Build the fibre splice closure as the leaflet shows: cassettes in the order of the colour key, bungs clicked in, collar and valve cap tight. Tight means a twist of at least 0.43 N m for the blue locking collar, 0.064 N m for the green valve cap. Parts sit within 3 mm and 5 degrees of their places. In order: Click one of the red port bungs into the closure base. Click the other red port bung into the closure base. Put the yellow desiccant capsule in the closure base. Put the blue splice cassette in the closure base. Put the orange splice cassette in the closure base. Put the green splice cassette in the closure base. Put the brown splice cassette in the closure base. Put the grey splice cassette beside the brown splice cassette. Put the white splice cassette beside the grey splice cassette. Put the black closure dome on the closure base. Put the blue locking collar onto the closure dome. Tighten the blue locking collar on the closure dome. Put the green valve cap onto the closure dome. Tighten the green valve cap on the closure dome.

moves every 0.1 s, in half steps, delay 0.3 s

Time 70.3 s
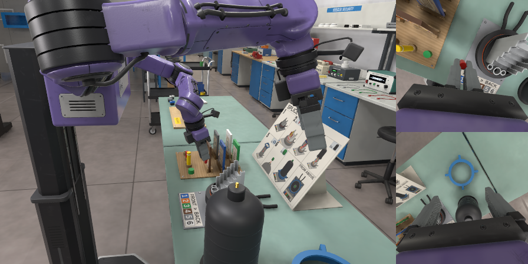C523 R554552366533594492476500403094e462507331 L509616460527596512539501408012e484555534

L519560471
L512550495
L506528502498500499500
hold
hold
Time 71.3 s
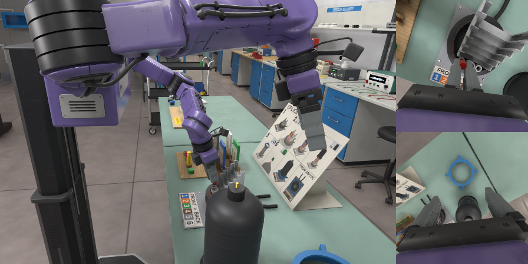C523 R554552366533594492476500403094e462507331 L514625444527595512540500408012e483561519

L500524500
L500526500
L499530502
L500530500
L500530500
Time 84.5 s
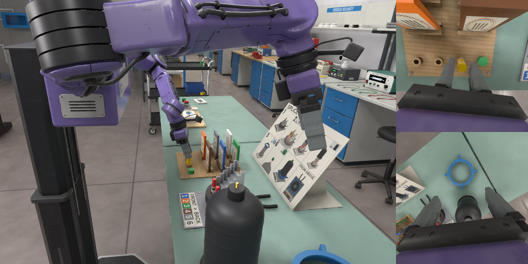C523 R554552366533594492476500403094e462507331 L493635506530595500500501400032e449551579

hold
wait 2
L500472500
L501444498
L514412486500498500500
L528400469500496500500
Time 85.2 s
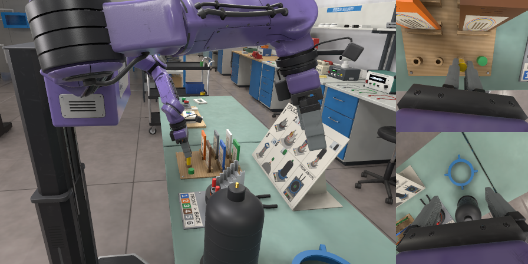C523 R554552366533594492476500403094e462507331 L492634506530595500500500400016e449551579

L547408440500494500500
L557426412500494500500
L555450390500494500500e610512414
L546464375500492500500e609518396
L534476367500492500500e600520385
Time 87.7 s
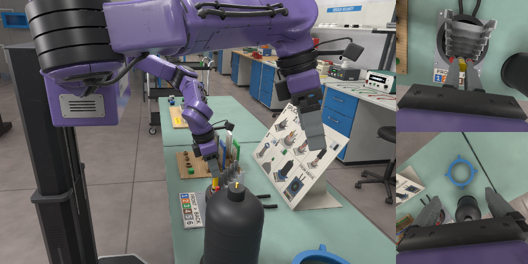C523 R554552366533594492476500403094e462507331 L516617439530595505515500401016e487554518

hold
hold
L500508500
L500518500
L500522500
L500520500500500500510
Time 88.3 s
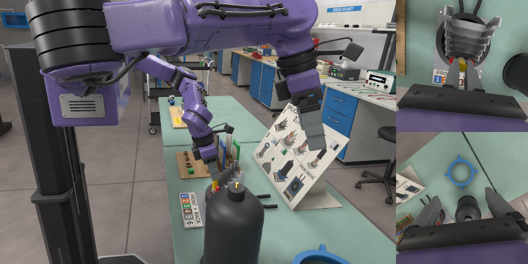C523 R554552366533594492476500403094e462507331 L516620439530595504515500401016e486556518

hold
hold
hold
L499494502
L501458506
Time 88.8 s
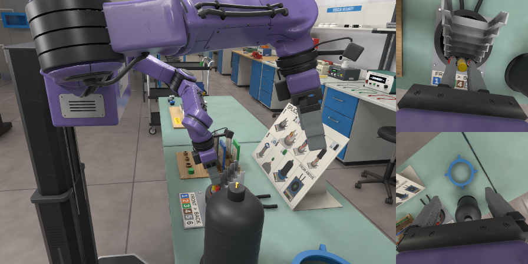C523 R554552366533594492476500403094e462507331 L516623439530595505515500401026e485557518

L504424517500500500540
L512422551501500498540
L518446588501500498540e502472585
L524474616501500498520
L528488627500500497500
L528494629
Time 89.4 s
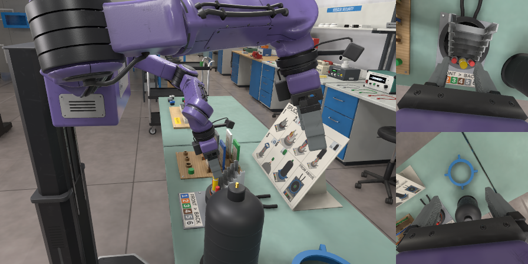C523 R554552366533594492476500403094e462507331 L517613443531595505514500401078e487551526

L528496627501498496500
L528494627
L529494625
L528494627503500497500
L528498627e440488585
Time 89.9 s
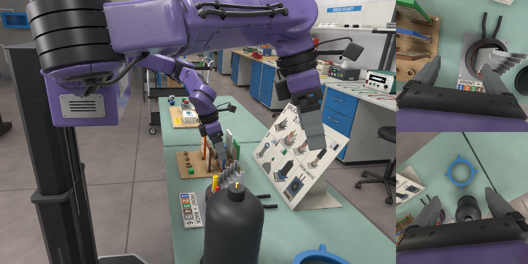C523 R554552366533594492476500403094e462507331 L522610467532595504514499401086e483549545

L526508625503500497500e436494577
L524516616
L516516581500500497500
hold
hold
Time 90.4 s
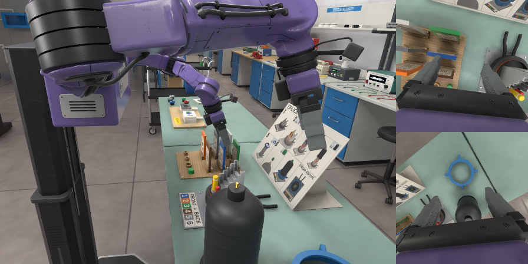C523 R554552366533594492476500403094e462507331 L528609494535594505515500401086e471546565

hold
L500500500
L500504500
L499524502
L500544500502498501500
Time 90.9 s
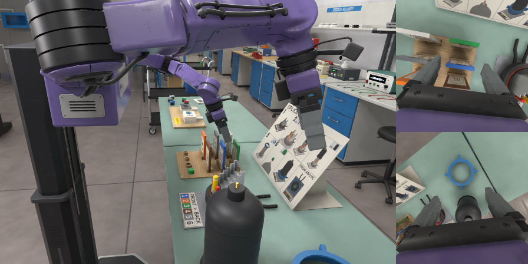C523 R554552366533594492476500403094e462507331 L531611504536593505514500401086e465546571

L500556500
L501550498
L500534500
hold
L499504502
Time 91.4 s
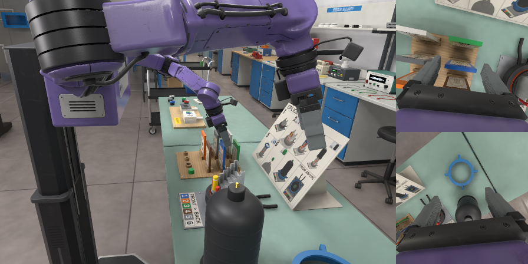C523 R554552366533594492476500403094e462507331 L531618504535593506515501401086e466549569

L499500502500500497460
L500500500500500500460
L500500500500500500460
L500502500500500500490
L500500500500500500490
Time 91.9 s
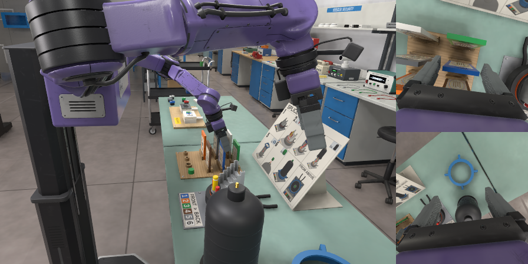C523 R554552366533594492476500403094e462507331 L531621504536593506515500401071e465550569

L500500500500500500490
hold
hold
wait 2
L500474500
L500446500
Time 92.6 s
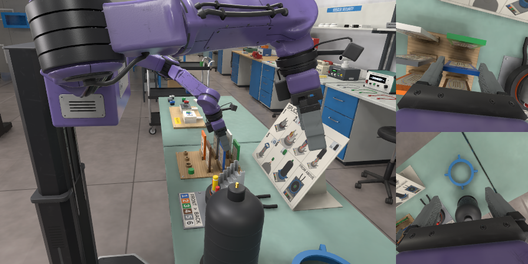C523 R554552366533594492476500403094e462507331 L531621504535593506515501401071e466550569

L500410500
L498392499e501458514
L498378499
L498376493
L497386469
L491404438
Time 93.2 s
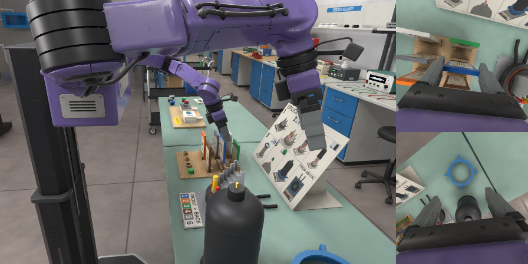C523 R554552366533594492476500403094e462507331 L531607504536593506515500401071e466543571

L484438406
L480470385
L479492374
L479498371e565504406
L481500373e558510398
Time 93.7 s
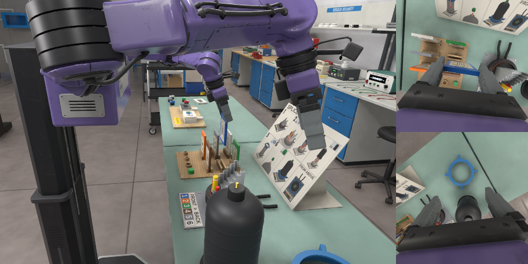C523 R554552366533594492476500403094e462507331 L529586494536593506515501401071e475535564

L482502371498502499500
L489506372
L495512371
L502516375
L501520382
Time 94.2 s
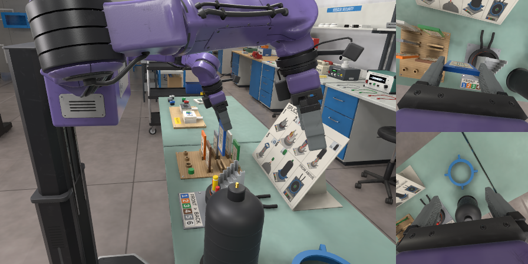C523 R554552366533594492476500403094e462507331 L525586469535593506515501401071e486536547

L496530411
L487538443
L488544474
L492542491
L496530499
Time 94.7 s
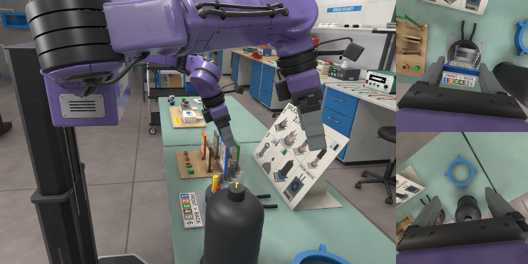C523 R554552366533594492476500403094e462507331 L524590443535593506515501401071e491537522

hold
hold
hold
hold
L499502504
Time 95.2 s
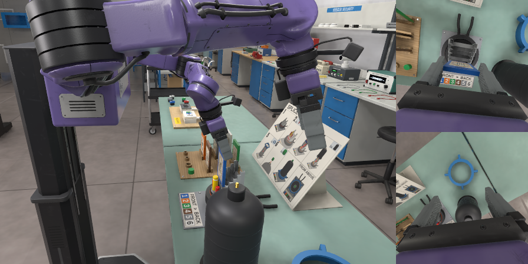C523 R554552366533594492476500403094e462507331 L523597439536593506515500401071e491542519

L499506504
L500514503
L499518502
L500514500
hold
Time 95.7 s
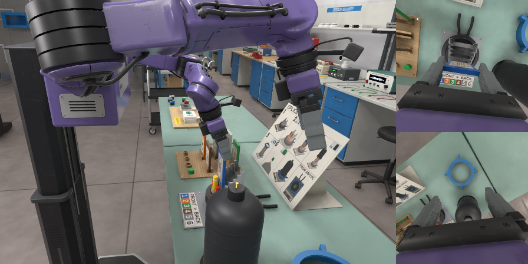C523 R554552366533594492476500403094e462507331 L522598440536593506515500401071e491542520

hold
hold
L499514502
L500528500
L499540502
L500540500
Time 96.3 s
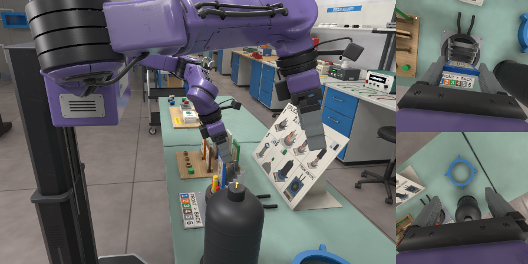C523 R554552366533594492476500403094e462507331 L522600440536593506515500401071e490543519

L500534500
L500526500500500500510
L499514502500500500509
hold
hold
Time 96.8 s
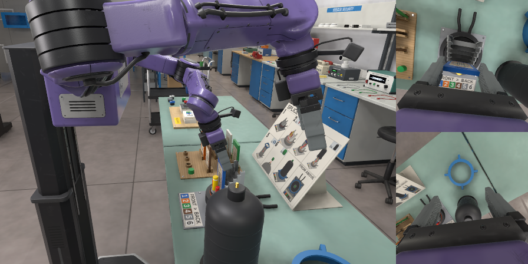C523 R554552366533594492476500403094e462507331 L523607440536593506515500401071e489547519

L499494502
L499458507
L496424520500500500506
L494426557
L489460595
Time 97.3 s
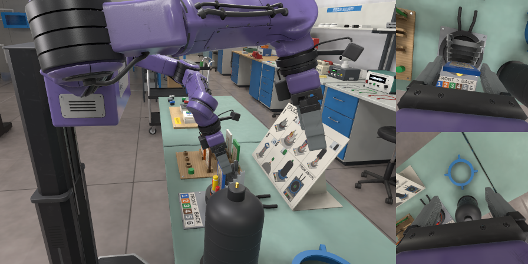C523 R554552366533594492476500403094e462507331 L522609440536593506515501401080e489548519

L485492625e478498621
L483508634500498503500
L482512635
L483514634500500503500
L483514634500500503500
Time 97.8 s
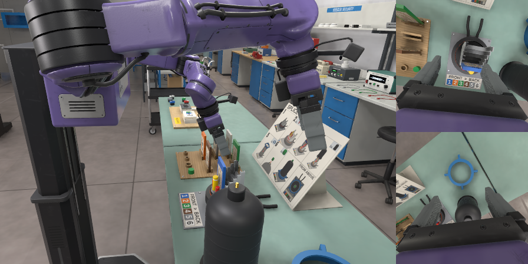C523 R554552366533594492476500403094e462507331 L521598456536593505514500401086e487542539

L482514635
L482512635
L482512635
L482512635500500503500
L483514634e390490583
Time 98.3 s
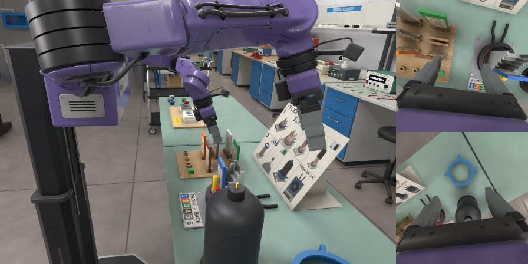C523 R554552366533594492476500403094e462507331 L518601482535594505515500401086e477542560

L481514632
L483518631
L483536624502498501500
L486552608
L490546572
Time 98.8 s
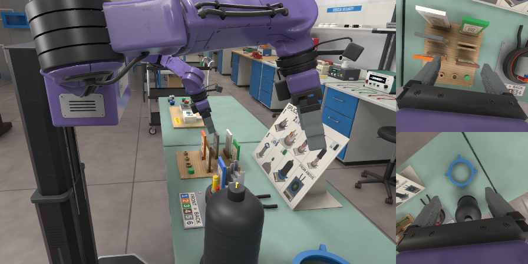C523 R554552366533594492476500403094e462507331 L514604511534594504514500401086e454539580

L496526536502500501500
L500506510
hold
hold
L498522499
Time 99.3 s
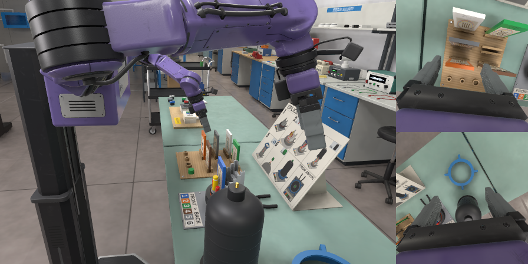C523 R554552366533594492476500403094e462507331 L511611531533594505515500401086e438537587

L500542500
L500558500
L500552500
L498534499
L498516499
